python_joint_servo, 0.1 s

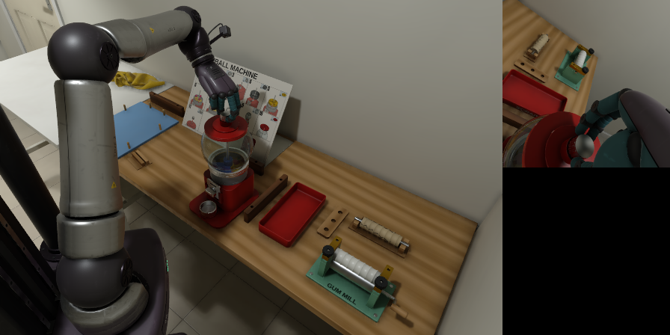R joints -78 33 -16 68 -23 98 120, 334 412 321, 0 0 -100, 56 -83 0, 24, tips 13 26 124, 24 66 125, 6 66 126, -10 43 56, -22 42 51. Torso joints 686. Base. Camera 264 -356 823, 13 73 -67, 98 -18 0
arm.servo_j([-1.358, 0.581, -0.273, 1.193, -0.410, 1.705, 2.091])
arm.gripper.move(0.024)
arm.move_thumb(0.013, 0.026, 0.124)
arm.move_index(0.024, 0.066, 0.125)
arm.move_middle(0.006, 0.066, 0.126)
arm.move_ring(-0.010, 0.043, 0.056)
arm.move_little(-0.022, 0.042, 0.051)
torso.move(0.686)
base.move(0.000, 0.000, 0.000)

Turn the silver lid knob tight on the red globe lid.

arm.servo_j([-1.371, 0.523, -0.247, 1.281, -0.481, 1.596, 1.971])
arm.gripper.move(0.035)
arm.move_thumb(0.014, 0.020, 0.124)
arm.move_index(0.024, 0.073, 0.125)
arm.move_middle(0.006, 0.073, 0.126)
arm.move_ring(-0.010, 0.042, 0.058)
arm.move_little(-0.022, 0.041, 0.052)
